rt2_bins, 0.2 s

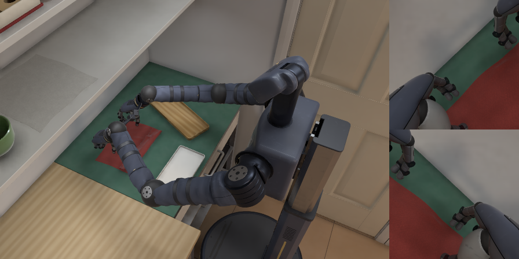R 717 -75 850, 0 1 -100, 99 14 0, 50, tips 15 14 124, 23 79 125, 7 79 125, -10 41 66, -21 39 60. L 716 99 851, -1 0 -100, -99 14 1, 50, tips 15 -14 124, 24 -79 126, 6 -80 125, -10 -41 66, -21 -39 60. Base. Camera -54 845 2105, 29 -60 -74, -89 -45 2

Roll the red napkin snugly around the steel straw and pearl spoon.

0 129 128 114 127 131 129 121 128 128 128 128 128 128 128 128 128 128 128 128 128 128 128 128 128 114 128 131 128 122 128 128 128 128 128 128 128 128 128 128 128 128 128 128 128 128 128 128
